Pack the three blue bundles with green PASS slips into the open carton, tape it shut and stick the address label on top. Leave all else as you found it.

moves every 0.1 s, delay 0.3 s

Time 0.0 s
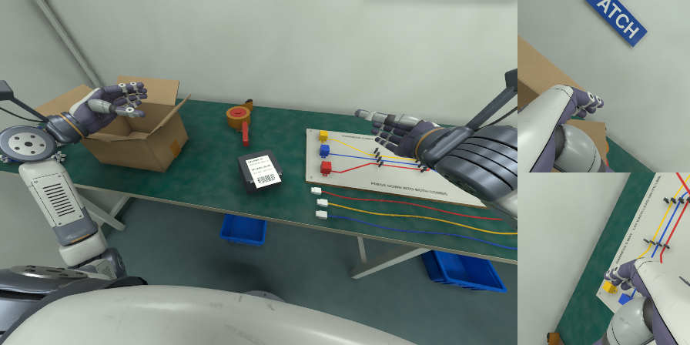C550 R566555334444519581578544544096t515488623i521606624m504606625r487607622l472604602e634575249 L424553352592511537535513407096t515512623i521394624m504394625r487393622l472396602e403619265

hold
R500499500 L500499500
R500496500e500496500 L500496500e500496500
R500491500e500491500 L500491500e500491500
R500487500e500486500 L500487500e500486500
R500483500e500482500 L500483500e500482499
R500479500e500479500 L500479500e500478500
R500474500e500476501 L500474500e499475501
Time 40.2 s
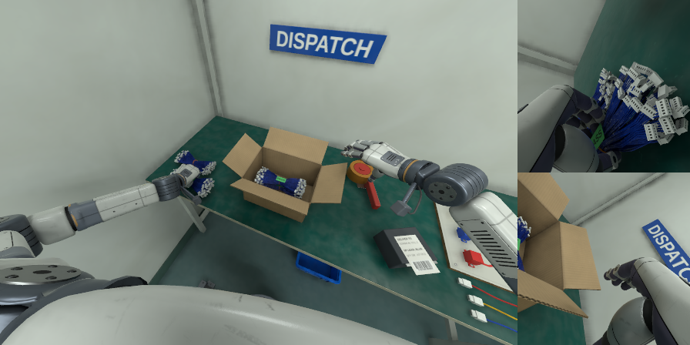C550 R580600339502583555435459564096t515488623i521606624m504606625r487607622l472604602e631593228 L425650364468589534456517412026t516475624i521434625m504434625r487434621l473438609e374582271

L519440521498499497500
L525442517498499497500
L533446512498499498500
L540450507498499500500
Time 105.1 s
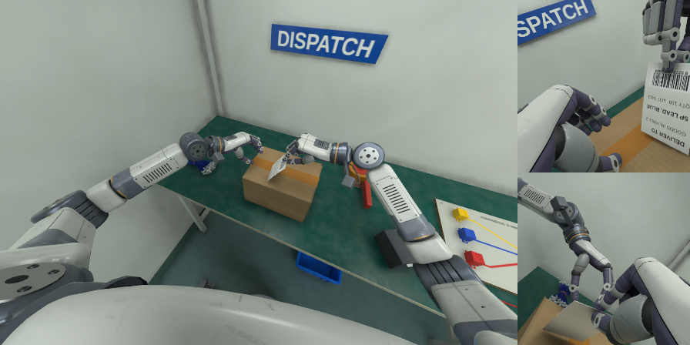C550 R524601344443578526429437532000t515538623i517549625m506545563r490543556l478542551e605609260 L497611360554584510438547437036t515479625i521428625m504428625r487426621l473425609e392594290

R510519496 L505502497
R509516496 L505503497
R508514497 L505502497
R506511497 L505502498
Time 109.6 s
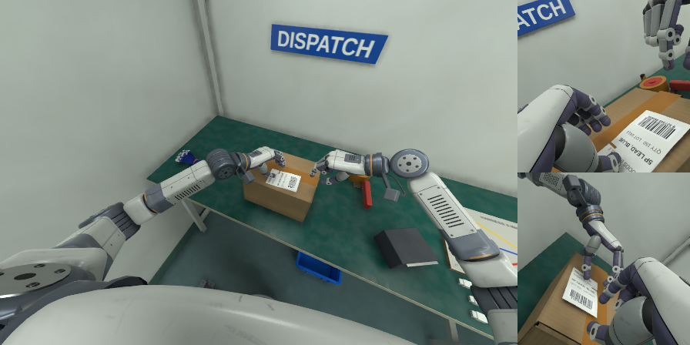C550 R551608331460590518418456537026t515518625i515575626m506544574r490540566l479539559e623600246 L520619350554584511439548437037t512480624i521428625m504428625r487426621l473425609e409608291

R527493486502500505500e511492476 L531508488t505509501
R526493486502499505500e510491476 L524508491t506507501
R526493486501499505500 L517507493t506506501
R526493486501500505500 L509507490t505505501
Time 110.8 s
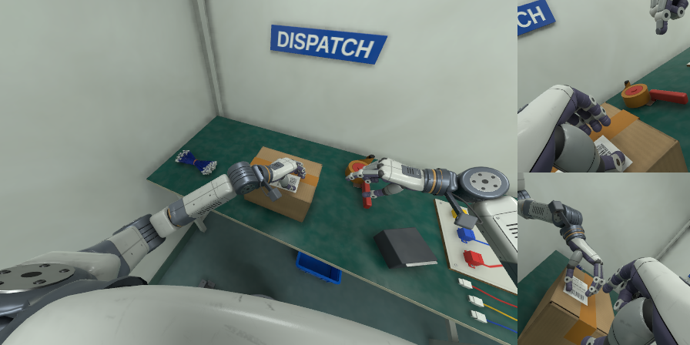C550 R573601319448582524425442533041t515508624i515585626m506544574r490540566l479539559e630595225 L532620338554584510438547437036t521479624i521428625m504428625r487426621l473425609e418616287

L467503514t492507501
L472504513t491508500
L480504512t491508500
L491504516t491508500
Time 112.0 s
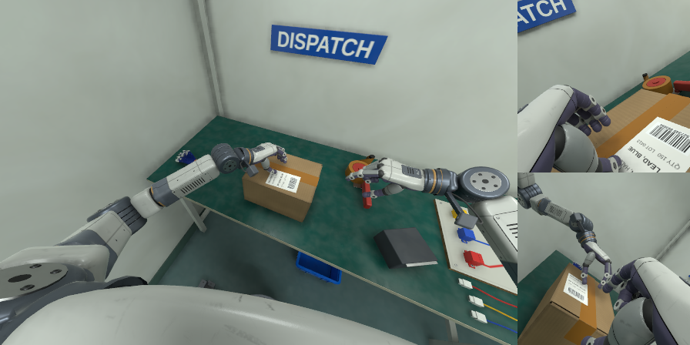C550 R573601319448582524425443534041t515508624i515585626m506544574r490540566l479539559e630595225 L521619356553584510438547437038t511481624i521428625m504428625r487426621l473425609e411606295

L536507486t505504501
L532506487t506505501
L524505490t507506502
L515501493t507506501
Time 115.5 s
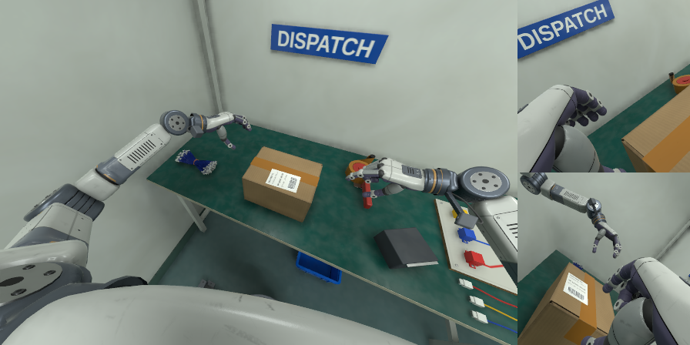C550 R573601319448582524425442534041t515508624i515585626m506544574r490540566l479539559e630595225 L483599372553584510438547437073t515497624i521409625m504409626r487409622l473408608e391589292

hold
hold
hold
hold
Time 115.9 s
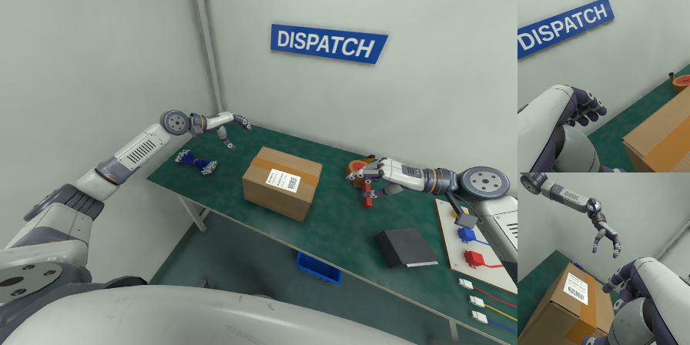C550 R573601319448582524425442534041t515508624i515585626m506544574r490540566l479539559e630595225 L483599372553584510438547437073t515497624i521409625m504409626r487409622l473408608e391589292

hold
hold
hold
hold
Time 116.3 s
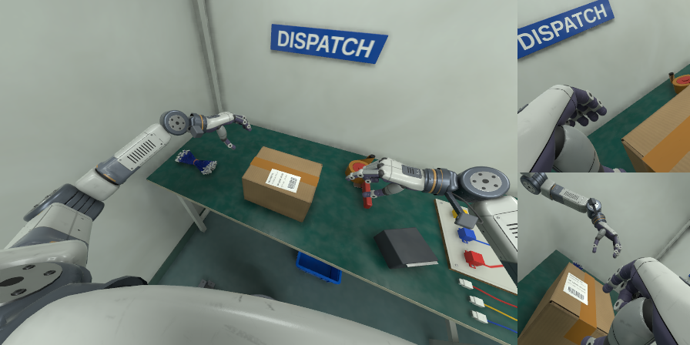C550 R573601319448582524425442534041t515508624i515585626m506544574r490540566l479539559e630595225 L483599372553584510438547437073t515497624i521409625m504409626r487409622l473408608e391589292

done
